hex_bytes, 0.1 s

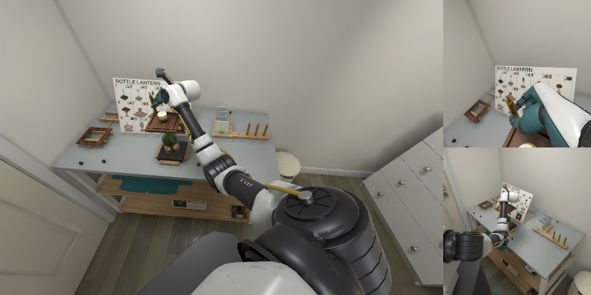R -281 409 600, -76 64 -11, -17 -2 99, 2, tips 16 35 124, 16 58 125, 7 45 63, -10 43 56, -22 41 51. Base. Head -41 46. Camera 1400, 3 75 66, 100 -4 0

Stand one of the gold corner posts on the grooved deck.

7F27FF80C800800800FFF800800800800800800800800800800800800800800800800800800800800
